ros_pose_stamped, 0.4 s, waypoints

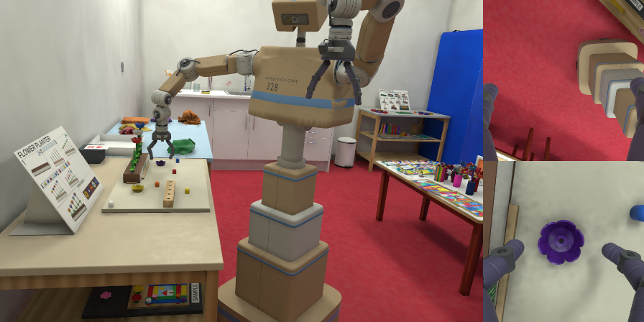R 267 -607 61, -10 -17 -98, -87 49 0, 77, tips 0 -47 146, 0 46 147. L 417 379 475, 0 0 -100, 0 -100 0, 126, tips 0 75 146, 0 -74 147. Base. Camera 1336 860 562, -73 -63 -27, -67 74 5
right_pose: {position: {x: 0.2671, y: -0.6074, z: 0.0614}, orientation: {x: 0.502, y: -0.859, z: 0.048, w: 0.087}}
right_gripper: {position: 0.0772}
right_thumb: {thumb_x: 0.0000, thumb_y: -0.0473, thumb_z: 0.1461}
right_index: {index_x: 0.0000, index_y: 0.0464, index_z: 0.1468}
left_pose: {position: {x: 0.4165, y: 0.3794, z: 0.4746}, orientation: {x: -1.000, y: 0.000, z: 0.001, w: 0.000}}
left_gripper: {position: 0.1261}
left_thumb: {thumb_x: 0.0000, thumb_y: 0.0745, thumb_z: 0.1460}
left_index: {index_x: 0.0000, index_y: -0.0741, index_z: 0.1465}
base: {forward: 0.0000, left: 0.0000, turn_left: 0.000}

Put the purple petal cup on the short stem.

right_pose: {position: {x: 0.2678, y: -0.6087, z: 0.0590}, orientation: {x: 0.503, y: -0.859, z: 0.049, w: 0.085}}
right_thumb: {thumb_x: 0.0000, thumb_y: -0.0476, thumb_z: 0.1461}
right_index: {index_x: 0.0000, index_y: 0.0468, index_z: 0.1468}
left_pose: {position: {x: 0.4164, y: 0.3792, z: 0.4748}, orientation: {x: -1.000, y: 0.000, z: 0.001, w: 0.000}}
